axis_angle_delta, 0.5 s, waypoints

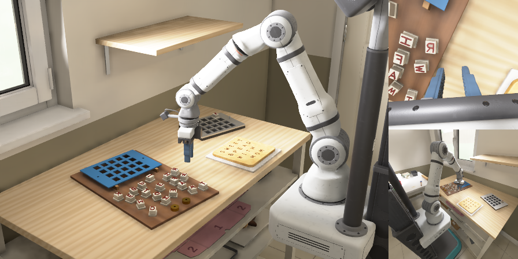R 511 124 67, 1 0 -100, 36 -93 0, 29. Base. Camera -370 1370 834, 52 -76 -40, -82 -57 0

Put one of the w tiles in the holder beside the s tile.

position: -2.4 6.2 -1.4; rotation: 0.06 -0.03 -1.00 6.5
base: 0.0 0.0 0.0
